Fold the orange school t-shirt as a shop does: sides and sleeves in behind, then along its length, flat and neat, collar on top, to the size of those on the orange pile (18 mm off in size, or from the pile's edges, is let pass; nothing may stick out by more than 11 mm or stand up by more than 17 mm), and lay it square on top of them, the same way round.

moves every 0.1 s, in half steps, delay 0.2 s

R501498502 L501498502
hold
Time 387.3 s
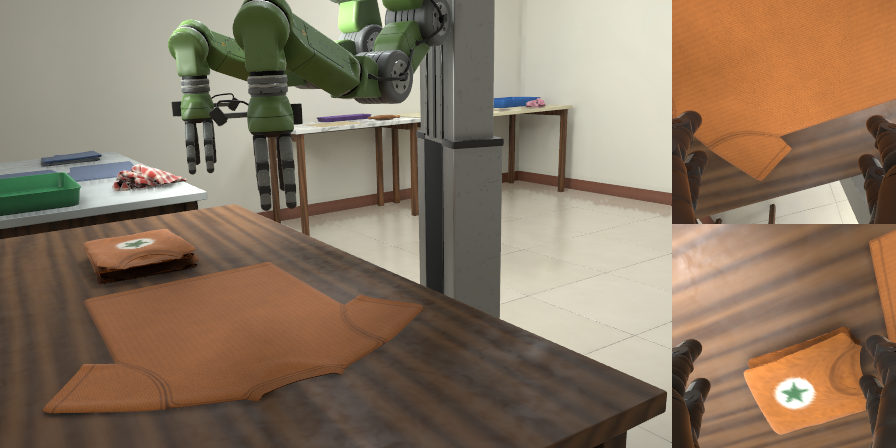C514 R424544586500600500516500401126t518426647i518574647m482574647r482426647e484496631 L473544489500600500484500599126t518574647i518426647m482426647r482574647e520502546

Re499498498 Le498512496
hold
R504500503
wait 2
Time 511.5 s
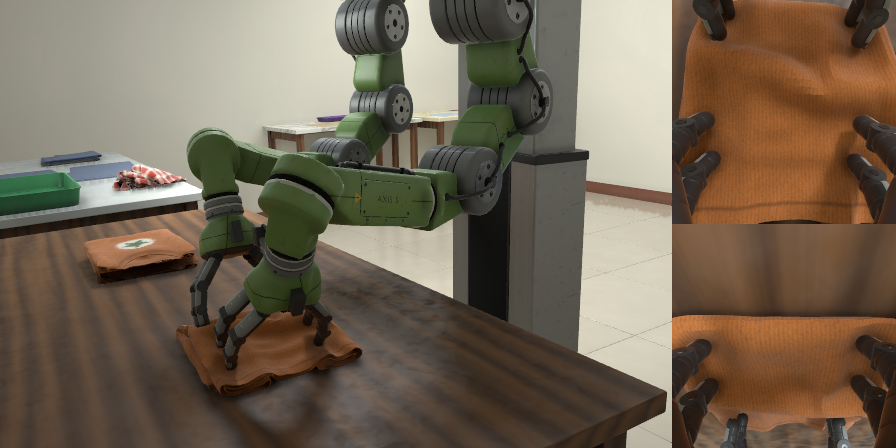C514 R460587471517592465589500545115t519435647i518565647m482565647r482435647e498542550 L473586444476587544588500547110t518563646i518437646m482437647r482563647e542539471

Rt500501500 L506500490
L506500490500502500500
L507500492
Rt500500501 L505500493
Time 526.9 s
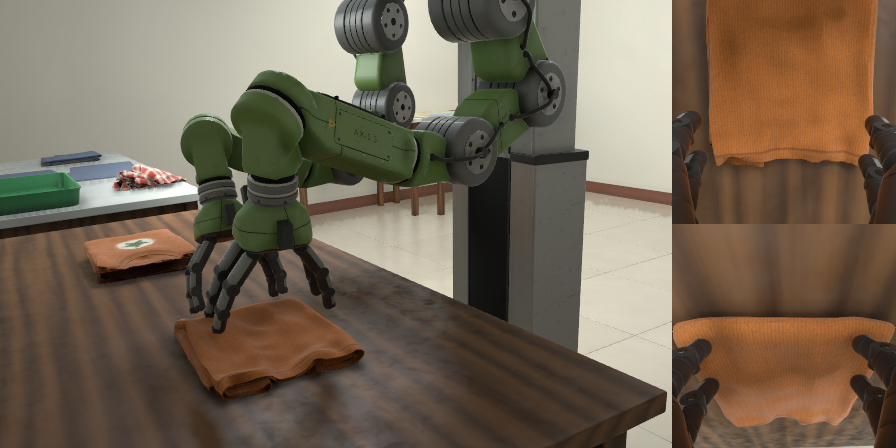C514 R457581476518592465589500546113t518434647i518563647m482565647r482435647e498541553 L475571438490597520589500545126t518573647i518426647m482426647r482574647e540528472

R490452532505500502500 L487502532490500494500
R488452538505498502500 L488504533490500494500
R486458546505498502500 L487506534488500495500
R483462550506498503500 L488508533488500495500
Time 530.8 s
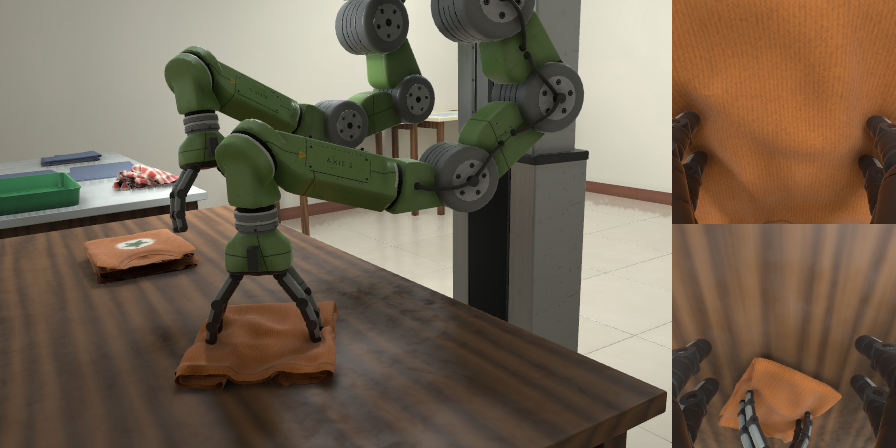C514 R444558511511598482587500550115t518434647i518565646m482565647r482435647e498524561 L469588456500600500600500493126t518574647i518425646m482426647r482574646e542539478

Li500501500
Lt500500499
hold
Lr500500501
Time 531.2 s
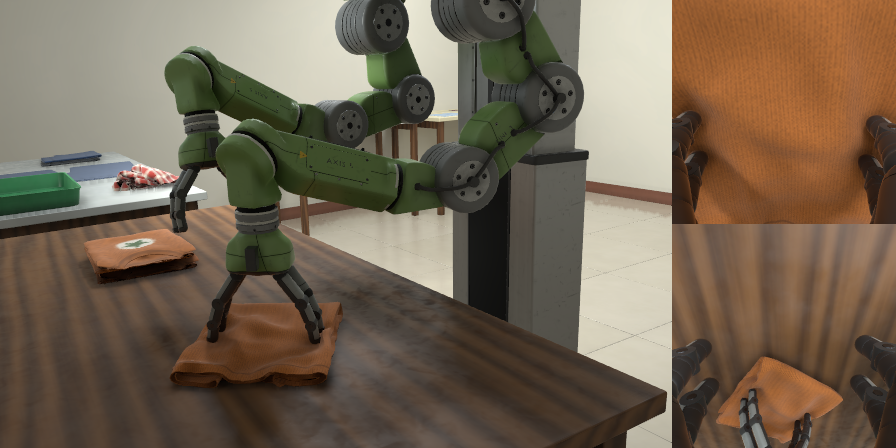C514 R444558511511598482587500550115t518434647i518565646m482565647r482435647e498524561 L470588456500600500599500487126t518574647i518426647m482426647r482574646e542539478

L503500501500502500500
L503500501500504500500t500500501
L503500501500506500500
L503500501500508500500
L503500501500512500500
L504500503498518501500
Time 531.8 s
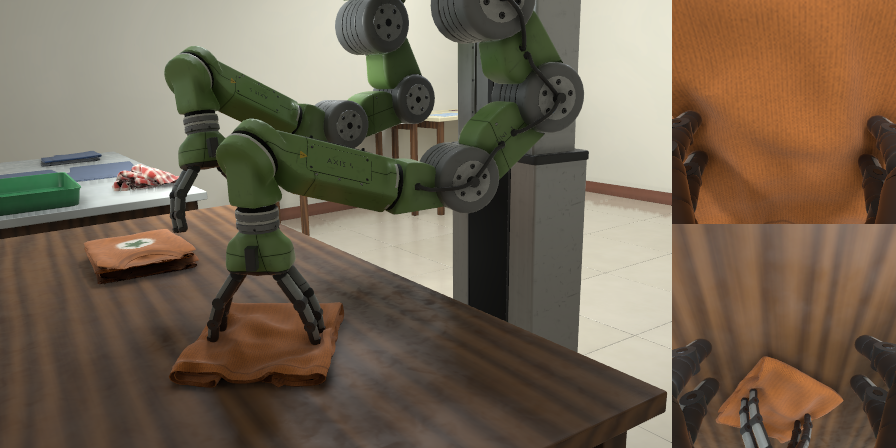C514 R444558511511598482587500550115t518434647i518565646m482565647r482435647e498524561 L470588456500600500599500485126t518574646i518426646m482426647r482574647e542539478

L504502503498522501500m500500501r500500499
L506502503500526500500m500499500
L506500503500528500500i500500501
L506500503500530500500
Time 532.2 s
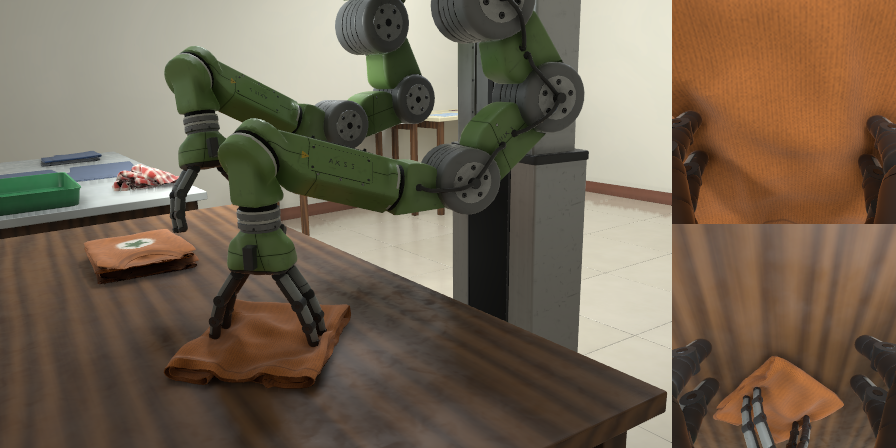C514 R444558511511598482587500550115t518434647i518565646m482565647r482435647e498524561 L470588457500600500596500472126t518574647i518426646m482426647r482574647e543540478

L505500502500532500500i500501501m500501500
L505500502500532500500m500501500
L506500503500534500500r500499500
L506500503500534500500i500501500
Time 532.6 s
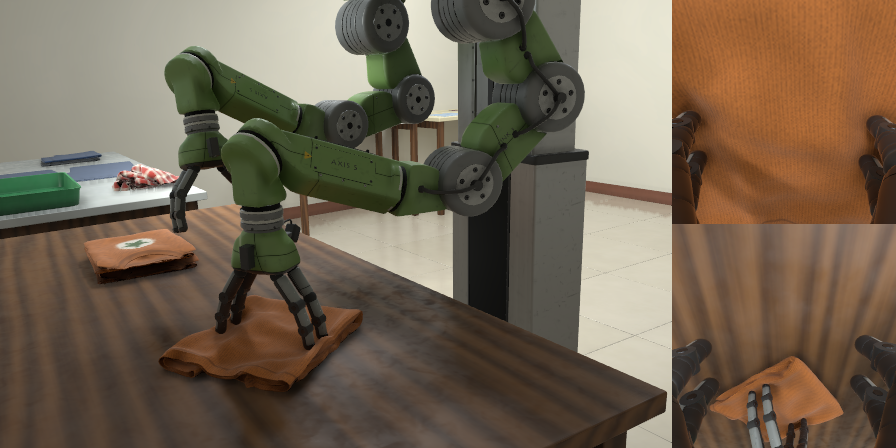C514 R444558511511598482587500550115t518434647i518565646m482565647r482435647e498524561 L471587457500600500587500452126t518574647i518426647m482426647r482574646e544541479

L506500503500532500500
L505500504500530500500r500500501
L505502504500530500500
L505500502500526500500
